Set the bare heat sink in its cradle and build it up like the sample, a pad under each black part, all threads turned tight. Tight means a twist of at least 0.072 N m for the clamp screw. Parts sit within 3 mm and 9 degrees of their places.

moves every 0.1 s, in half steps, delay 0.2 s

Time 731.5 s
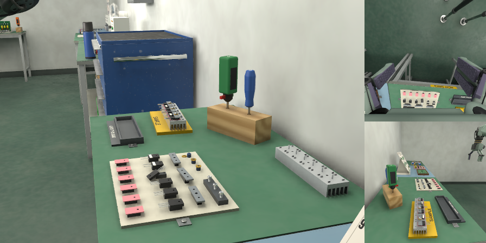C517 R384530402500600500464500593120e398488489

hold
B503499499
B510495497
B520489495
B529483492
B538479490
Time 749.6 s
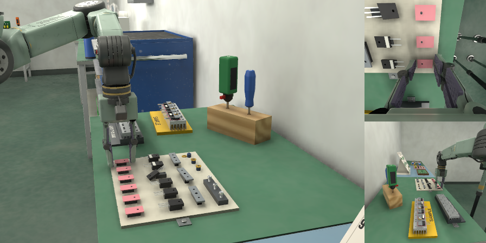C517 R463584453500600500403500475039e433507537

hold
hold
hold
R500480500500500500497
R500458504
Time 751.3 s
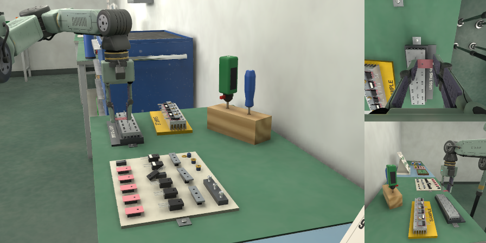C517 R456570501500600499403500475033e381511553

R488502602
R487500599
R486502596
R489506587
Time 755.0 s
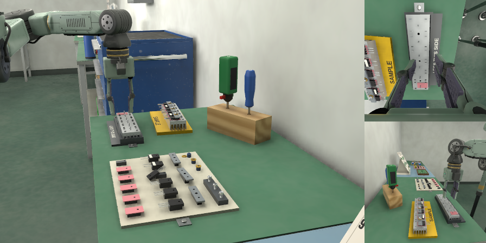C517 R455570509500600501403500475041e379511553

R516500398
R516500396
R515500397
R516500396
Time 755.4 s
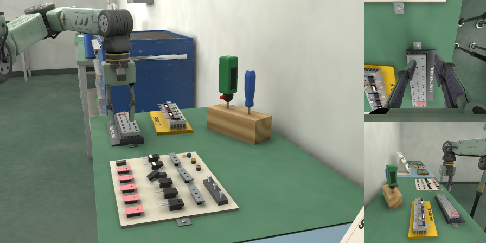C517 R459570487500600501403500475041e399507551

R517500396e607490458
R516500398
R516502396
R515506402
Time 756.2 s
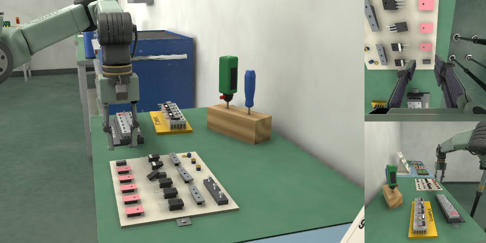C517 R466573445500600501403500475041e440502529

R499524497
hold
hold
hold
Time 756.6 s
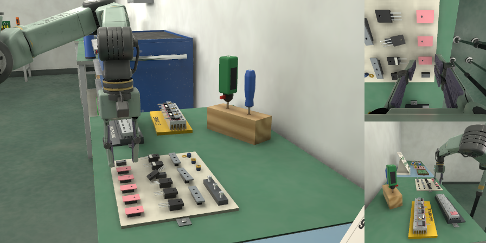C517 R466579441500600500403500475041e443504528

R502506501
R502512501
R500516500
R500518500
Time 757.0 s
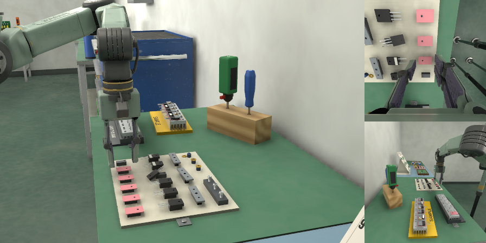C517 R466579442500600500403500475041e443505528

R500518500
R500514500
hold
hold
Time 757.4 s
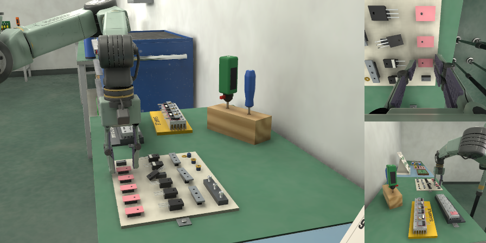C517 R466583442500600500403500475041e443506528

R500500500500500500490
hold
hold
hold
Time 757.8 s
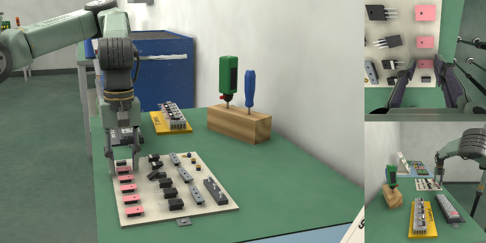C517 R466584442500600500403500475040e443506528

hold
hold
R499478502
R499456506
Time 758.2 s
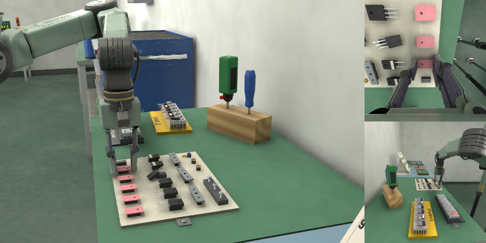C517 R466584442500600500403500475033e443506528

R497442528
R492442554
R488460579
R486484596
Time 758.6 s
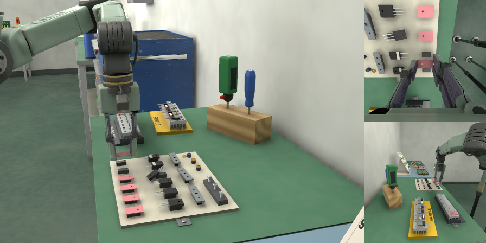C517 R465573448500600500403500475033e436502533

R486498605
R486500605
R485500607
R485500603
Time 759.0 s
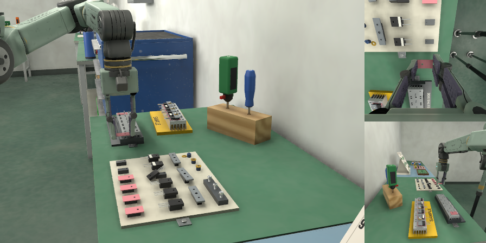C517 R462570469500600500403500475033e413504546

R486500605
R484500604
R484502604
R485500603
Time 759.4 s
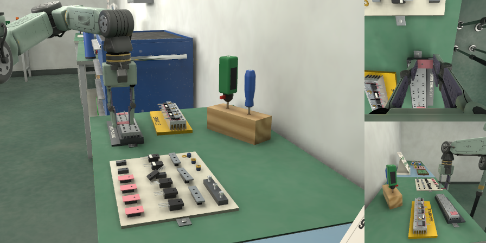C517 R458570492500600499403500475033e391509552

R486500605
R487500604
R487504599
R488506588
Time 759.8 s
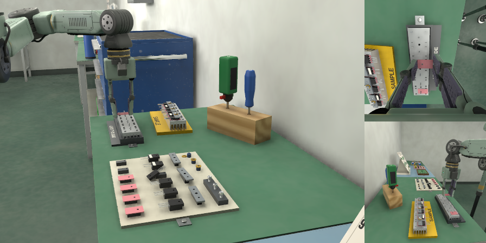C517 R455570514500600499403500475033e373512553

R491512565
R494518537
R499514515
R500506504
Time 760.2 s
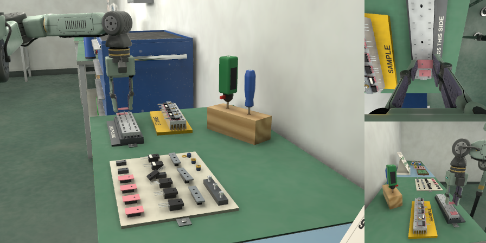C517 R453573528500600499403500475033e366515552

hold
hold
hold
R498502499501498498500
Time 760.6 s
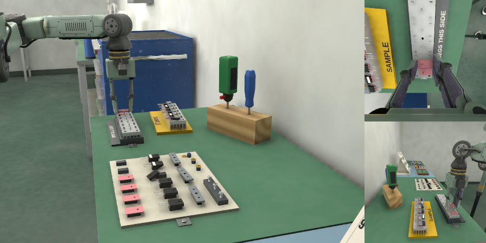C517 R453574529500600500403500475033e365516552

R498506499
R500512500
R502516501
R500516500
R500514500
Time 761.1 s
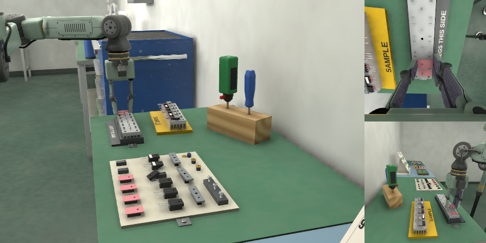C517 R453575529501600500403501474033e365517552

R500508500
hold
hold
R500500500500500500505
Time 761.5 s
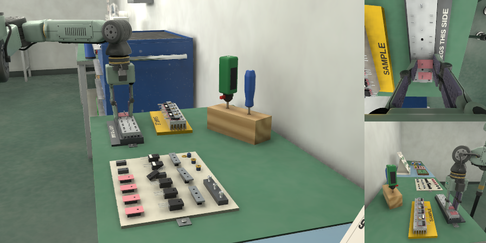C517 R453578529501600500403501474033e365518552

hold
hold
hold
hold
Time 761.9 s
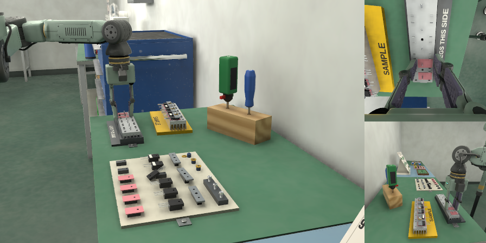C517 R453578529501600500403501474038e365518552

hold
R501480494
R503462481
R508462450500500500503e526484502
R512476421
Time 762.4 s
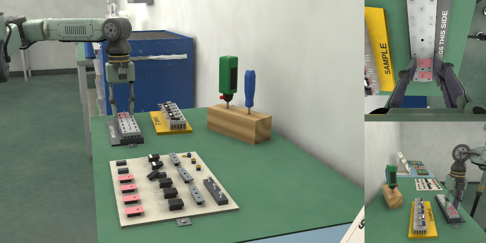C517 R453574527501600500403501474038e366515552

R515488402
R515496397
R517500392
R517500394
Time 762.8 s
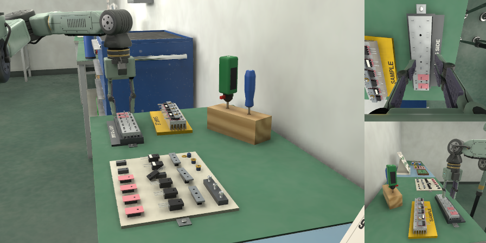C517 R456570508501600501403501474041e378512553

R516500396
R516500396
R517500396
R517500396
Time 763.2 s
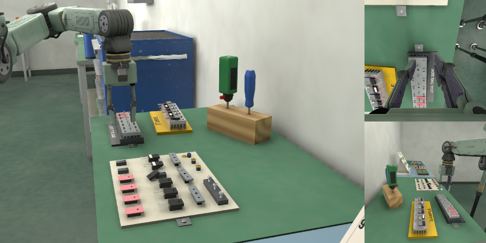C517 R460570485501600501403501474041e398507551

R517500394
R517500394
R517500394
R517500394
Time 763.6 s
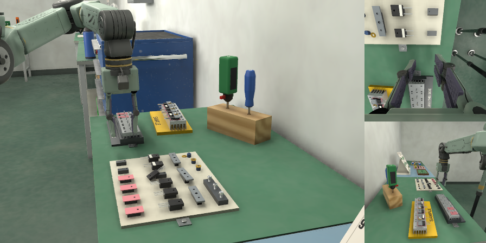C517 R464570463501600501403501474041e421503542

R515500397
R515504397
R514516413
R512526434
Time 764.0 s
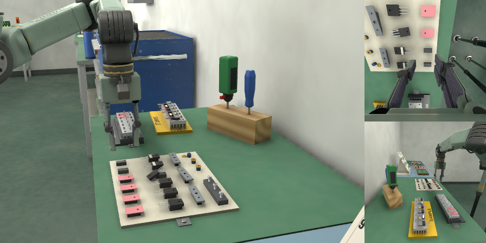C517 R467571440500600501403501474041e442500526

R508534463
R503538486
R501524498
hold
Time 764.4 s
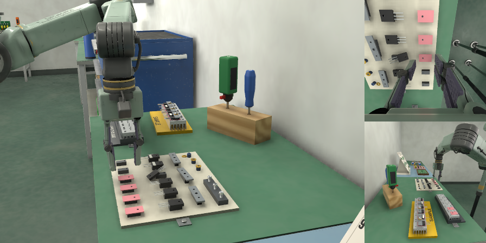C517 R469578431500600501403501474041e451502518

hold
R500506500
R500512500499500502500
R500516500
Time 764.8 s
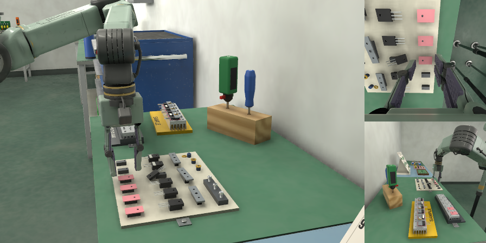C517 R469579431501600500403501474041e451503518

R500518500
R500516500
R500514500
hold
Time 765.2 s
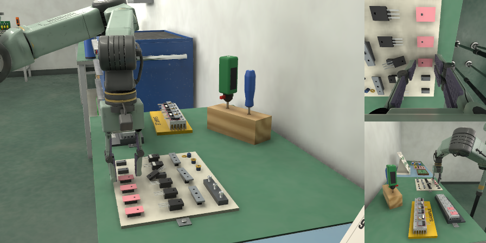C517 R469583430500600500403500474041e452505518

R500502500
R500500500500500500490
hold
hold
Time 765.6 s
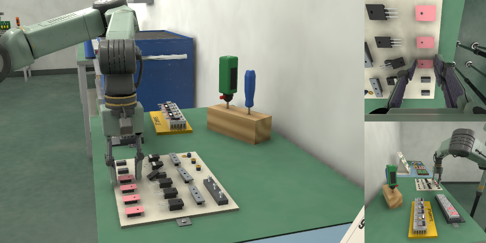C517 R469584430500600500403500474040e452505518

hold
hold
hold
R500478500500500500497
R499454506
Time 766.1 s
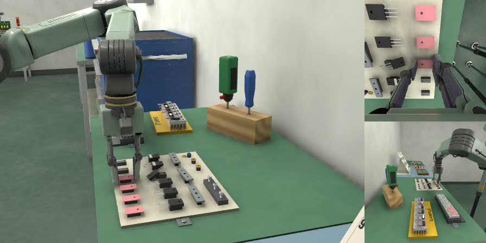C517 R469584430500600500403500474033e452505518

R495440531
R492442559e447484554
R487462586
R484486600
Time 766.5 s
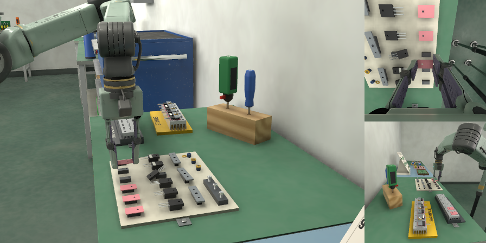C517 R468572437500600500403500474033e445500524

R484498609
R485500607
R484500609
R483500611
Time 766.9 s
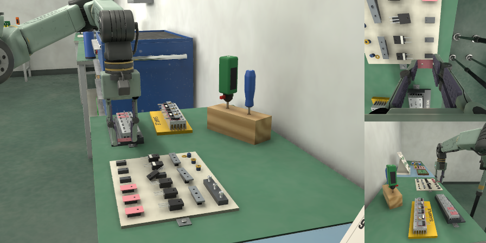C517 R465570459500600499403500474033e425503540

R484502609
R485502607
R485500607
R486500605
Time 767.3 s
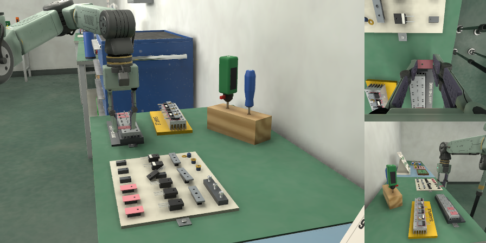C517 R461570482500600500403500474033e401507550

R486500605
R486500605
R485502603
R485506594
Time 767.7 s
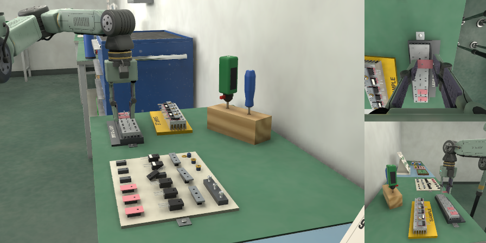C517 R457570505500600499403500474033e380511553

R490514567
R495518540
R498514517
hold
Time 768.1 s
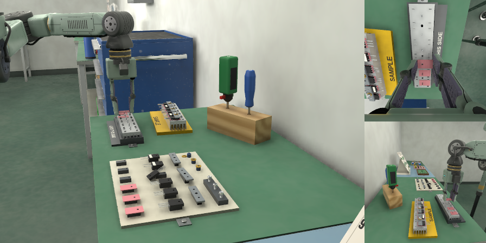C517 R455573520500600499403500474033e370514553

hold
hold
hold
R501502498
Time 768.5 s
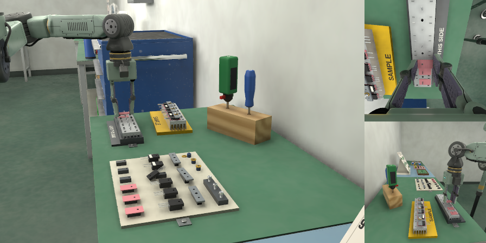C517 R455574521500600500403500474033e370515553

R501506498
R501512498
R500516500
R500516500
R500514500
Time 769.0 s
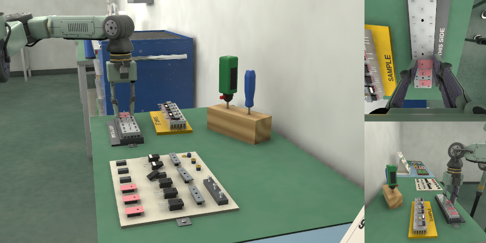C517 R455575521500600500403500474033e370516553

R500510500
hold
hold
R500500500500502500505
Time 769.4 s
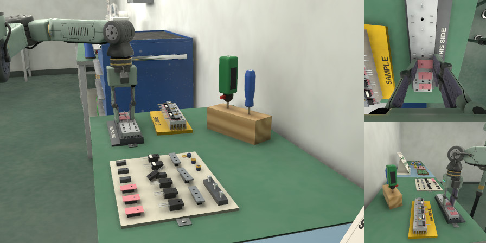C517 R455578521500600500403500474033e370517553

hold
hold
hold
hold
hold
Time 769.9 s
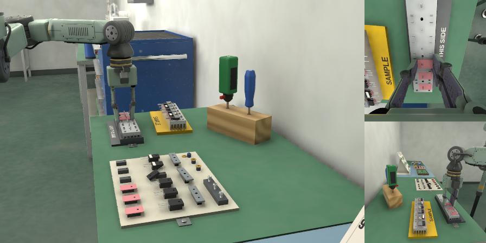C517 R455578521500600500403500475033e370517553

hold
hold
R499480493
R501460480
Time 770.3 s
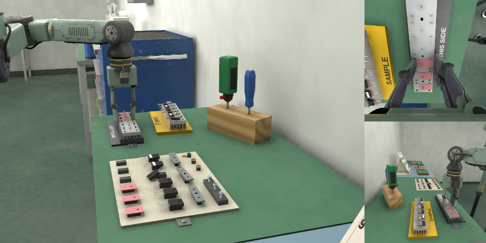C517 R455578521500600500403500475038e370517553

R509462448
R514476415500500500503
R516488398
R517496392
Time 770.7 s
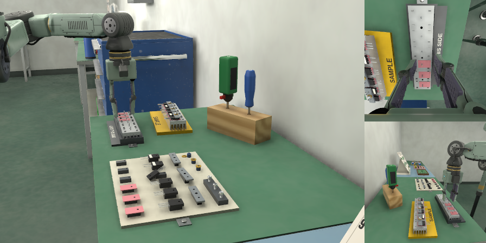C517 R456571513500600500403500475038e377512553

R517500394
R517500389
R517500392
R517500392
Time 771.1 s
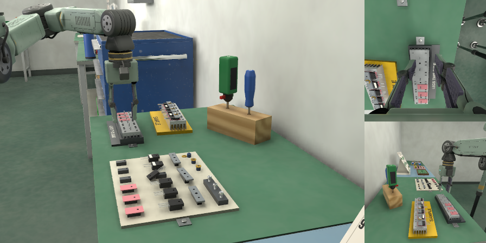C517 R460570490500600501403500475041e397507551

R517500392e608488461
R517500392e609488450
R517500394e604488443
R518500390
